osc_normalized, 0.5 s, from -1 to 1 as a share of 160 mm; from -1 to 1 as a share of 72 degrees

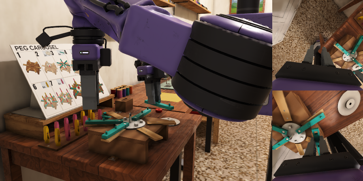R 325 30 142, -13 5 -99, -45 -90 1, 17. L 353 376 217, 0 0 -100, 41 -91 0, 28. Base. Camera 69 793 346, 38 -90 -21, -92 -39 -1

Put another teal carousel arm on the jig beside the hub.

[0.011, 0.496, -0.095, -0.001, 0.001, -0.076, 1.00, 0.000, 0.000, 0.000, 0.000, 0.000, 0.000, 0.41, 0.000, 0.000, 0.000]
